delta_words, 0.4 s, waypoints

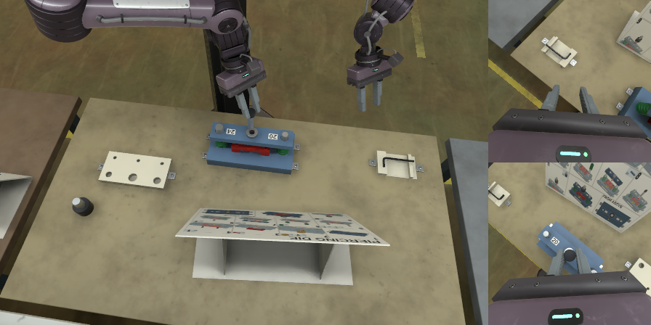R 14 684 512, 25 90 -36, -81 -1 -59, 23. L 355 749 583, 22 86 -45, -90 0 -43, 40. Base. Camera 902, 0 89 47, 100 1 0

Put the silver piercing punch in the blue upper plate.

R right 5 down 16 away 1 ccw 5 close 22 L left 1 up 1 tipaway 0 B500500500
